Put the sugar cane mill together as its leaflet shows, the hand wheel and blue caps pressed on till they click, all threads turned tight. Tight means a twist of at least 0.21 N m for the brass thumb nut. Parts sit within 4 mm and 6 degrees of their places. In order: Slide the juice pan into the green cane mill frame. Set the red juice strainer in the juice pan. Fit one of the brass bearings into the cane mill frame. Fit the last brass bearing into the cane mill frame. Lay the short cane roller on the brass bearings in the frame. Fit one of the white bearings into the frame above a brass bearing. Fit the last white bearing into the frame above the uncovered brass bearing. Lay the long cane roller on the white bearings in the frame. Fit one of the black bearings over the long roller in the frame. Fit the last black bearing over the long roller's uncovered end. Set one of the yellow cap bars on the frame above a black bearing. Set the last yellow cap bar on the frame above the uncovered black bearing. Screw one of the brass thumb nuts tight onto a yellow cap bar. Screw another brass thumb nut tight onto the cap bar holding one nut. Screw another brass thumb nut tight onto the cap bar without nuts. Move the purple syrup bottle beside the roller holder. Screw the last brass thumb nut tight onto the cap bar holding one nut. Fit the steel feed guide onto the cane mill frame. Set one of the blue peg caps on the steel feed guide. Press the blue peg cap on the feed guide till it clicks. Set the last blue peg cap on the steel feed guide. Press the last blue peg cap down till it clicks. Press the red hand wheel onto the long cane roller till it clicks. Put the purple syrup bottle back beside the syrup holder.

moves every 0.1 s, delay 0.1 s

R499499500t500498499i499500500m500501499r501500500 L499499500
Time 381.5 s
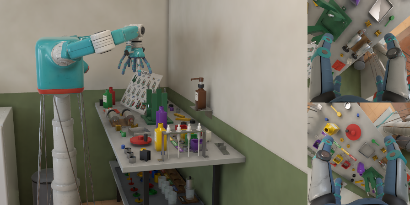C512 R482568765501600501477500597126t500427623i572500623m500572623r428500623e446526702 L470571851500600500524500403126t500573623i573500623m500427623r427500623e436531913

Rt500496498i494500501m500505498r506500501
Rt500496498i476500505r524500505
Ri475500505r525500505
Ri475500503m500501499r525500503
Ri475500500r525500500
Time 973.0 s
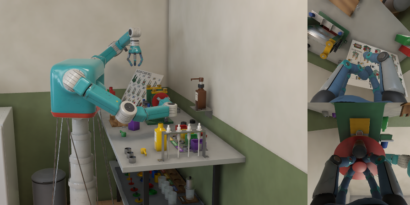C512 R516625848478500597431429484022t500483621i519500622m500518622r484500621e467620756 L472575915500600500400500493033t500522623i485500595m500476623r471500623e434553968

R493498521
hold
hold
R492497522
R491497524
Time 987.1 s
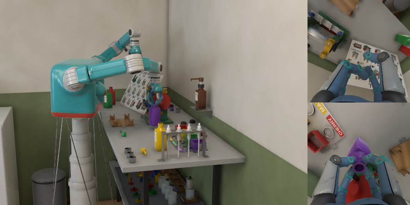C512 R510623826500600500462500593020t500484621i518500621m500517621r484500621e478559762 L472575916500600500400500493033t500522623i485500595m500476623r471500623e434553968

R513508501500504499500
R504510501
R500510500500501500500
R499507500
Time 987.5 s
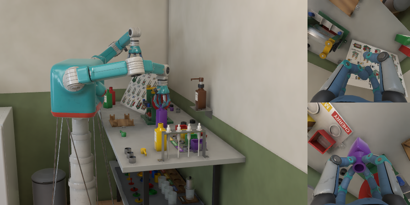C512 R516628826500600500468500595020t500484621i518500621m500517621r484500621e479562765 L472575916500600500400500493033t500522623i485500595m500476623r471500623e434553968

R499504500i474499483m501474484r522499487
Ri474499483m501474484r522499487
Ri474499483m501474484r522499487
Ri474499483m501474484r522499487
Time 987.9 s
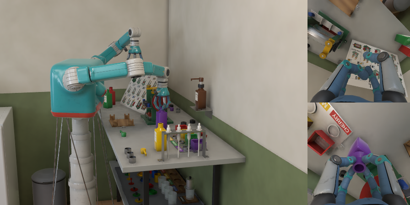C512 R516630826500600500468500595020t500484621i518500621m500517621r484500621e479563765 L472575916500600500400500493033t500522623i485500595m500476623r471500623e434553968

Rt500517489i474499483m501474483r522499487
R499501499t500513493i479499489m501480489r517499491
Rt500505498i492500497m500493497r506500498
Rt500499500i501500500m500501500r499500500
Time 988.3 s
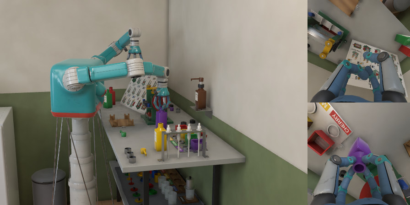C512 R516630826500600500468500595020t500484621i518500621m500518621r484500621e479563765 L472575916500600500400500493033t500522623i485500595m500476623r471500623e434553968

Rt500498500i502500500m500502500r498500500
Rt500498500r498500500
hold
hold
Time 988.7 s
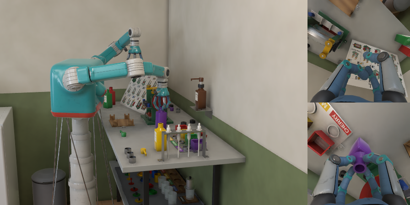C512 R516630826500600500468500595026t500481621i521500622m500520622r482500621e479563765 L472575916500600500400500493033t500522623i485500595m500476623r471500623e434553968

hold
hold
hold
Ri498500499
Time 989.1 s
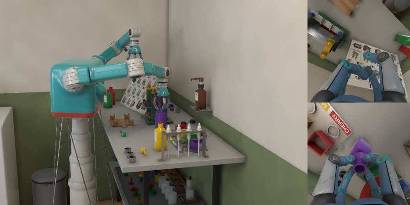C512 R516630826500600500468500595026t500481622i521500622m500521622r481500621e479563765 L472575916500600500400500493033t500522623i485500595m500476623r471500623e434553968

hold
hold
Rm500499499
Rm500498499
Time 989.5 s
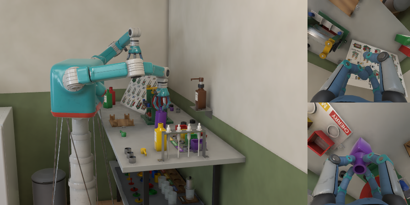C512 R516630826500600500468500595026t500481622i521500622m500521622r481500621e479563765 L472575916500600500400500493033t500522623i485500595m500476623r471500623e434553968

hold
hold
Rm500498500
hold
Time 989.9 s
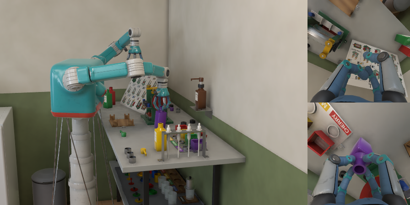C512 R516630826500600500468500595026t500481622i520500621m500520621r481500621e479563765 L472575916500600500400500493033t500522623i485500595m500476623r471500623e434553968

hold
hold
hold
hold
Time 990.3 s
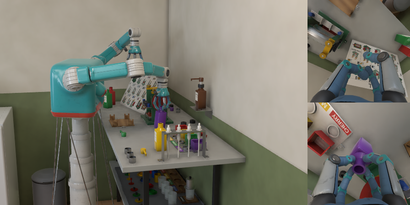C512 R516630826500600500468500595025t500481622i520500621m500520622r481500621e479563765 L472575916500600500400500493033t500522623i485500595m500476623r471500623e434553968

R500490500
R500480500i498500500
R499476500
R499478500
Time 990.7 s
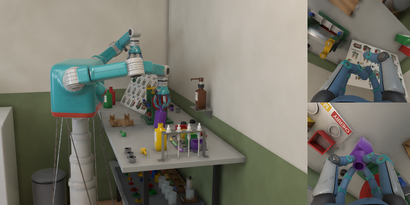C512 R516625826500600500468500595025t500481622i520500622m500519622r481500622e479560764 L472575916500600500400500493033t500522623i485500595m500476623r471500623e434553968

R499486500t500499500i501500500m500501500r498500500
R500494500t500497501i503500501m500503501r497500501
Ri504500501m500504501r496500501
Rt500497501i503500501
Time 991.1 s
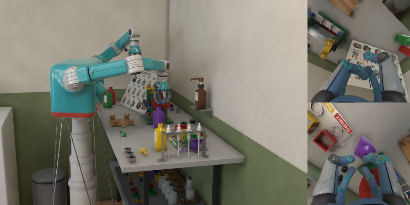C512 R516621826500600500468500595027t500479622i520500622m500520622r480500622e478559764 L472575916500600500400500493033t500522623i485500595m500476623r471500623e434553968

R498498499t500494501i506500501m500506501r494500501
R494494492t500486501i514500501m500514501r486500501
R489489482t500479501i521500501m500521501r479500501e497487478
R481482469t500481500i520500500m500520500r480500500
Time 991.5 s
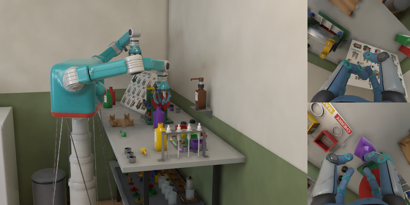C512 R515619823500600500468500595046t500470623i529500623m500529623r471500623e478556760 L472575916500600500400500493033t500522623i485500595m500476623r471500623e434553968

R475475457m500514500
R471472450
R470471449e478479445
R470471449e473480448
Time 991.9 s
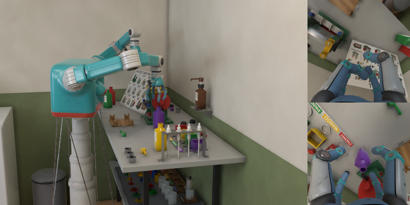C512 R504609805500600500468500595077t500454623i545500623m500545623r455500623e471547737 L472575915500600500400500493033t500522623i485500595m500476623r471500623e434553968

R469471448e468483449
R469472449e465487452
R470471449e462489455
R470470449
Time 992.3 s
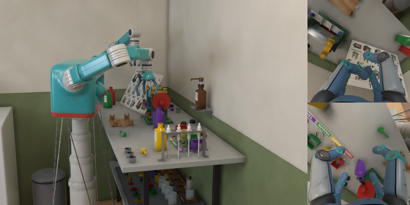C512 R490596780500600500468500595078t500454623i546500623m500546623r454500623e456541715 L472575916500600500400500493033t500522623i485500595m500476623r471500623e434553968

R470471449
R470471448
R471471449
R471472451
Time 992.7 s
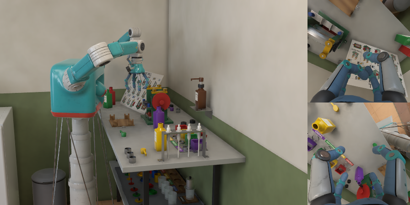C512 R479585760500600500468500595078t500454623i546500623m500546623r454500623e435541699 L472575916500600500400500493033t500522623i485500595m500476623r471500623e434553968

R473474454
R479479464
R486486476
R493493489
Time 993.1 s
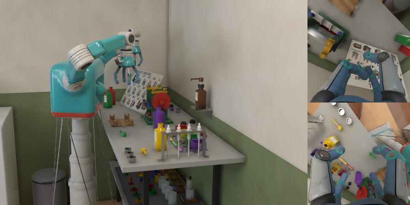C512 R468576742500600500468500595078t500454623i546500623m500546623r454500623e420543692 L472575915500600500400500493033t500522623i485500595m500476623r471500623e434553968

hold
hold
hold
hold
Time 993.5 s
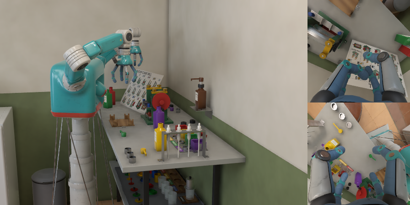C512 R467575741500600500468500595078t500454623i546500623m500546623r454500623e419543691 L472575916500600500400500493033t500522623i485500595m500476623r471500623e434553968

Lt500508500i503500505m500495500r494500500
Lt500512502i505500507m500491502r491500502
Lt500514503i505500507m500491502r491500502
Lt500515502i506500507m500491502r490500501
Lt500513500i506500506m500491501r491500500
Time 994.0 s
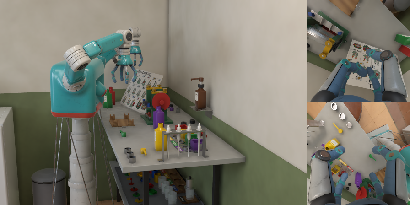C512 R468575741500600500468500595078t500454623i546500623m500546623r454500623e419543691 L472575916500600500400500493056t500536626i490500602m500467625r462500625e434553968

Lt500511499i506500506m500492500r492500500
Lt500511499i507500506m500492500r492500500
Lt500511498i507500506m500493500r492500499
Lt500510498i507500506m500493500r493500499
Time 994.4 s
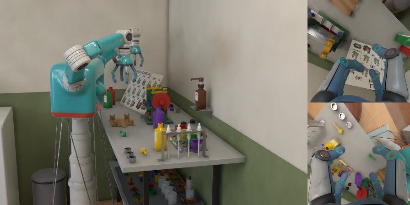C512 R468575741500600500468500595078t500454623i546500623m500546623r454500623e419543691 L472575916500600500400500493076t500548625i496500608m500459625r454500625e434553968

Li507500505m500493499r493500498
Li508500505m500494499r493500499
Li508500505m500494499
Li508500505m500493499
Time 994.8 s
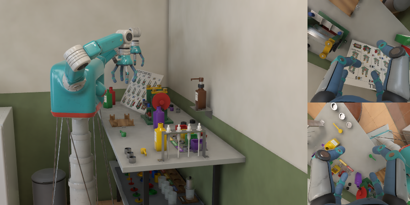C512 R468575741500600500468500595078t500454623i546500623m500546623r454500623e419543691 L472575916500600500400500493091t500556623i504500614m500452625r446500624e434553968

Li508500504m500493498
Li508500504
Li509500504m500497499
Li509500504
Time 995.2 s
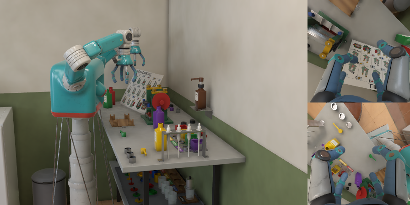C512 R468575741500600500468500595078t500454623i546500623m500546623r454500623e419543691 L472575916500600500400500493098t500557623i513500620m500445623r444500624e434553968

Li509500503
Li509500503
Li509500503
Li509500502
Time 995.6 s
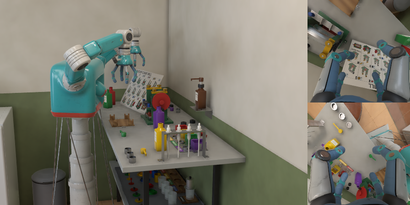C512 R468575741500600500468500595078t500454623i546500623m500546623r454500623e419543691 L472575916500600500400500493099t500557623i523500623m500444623r444500624e434553968

Li509500502
Li508500501
Li508500501
Li507500500
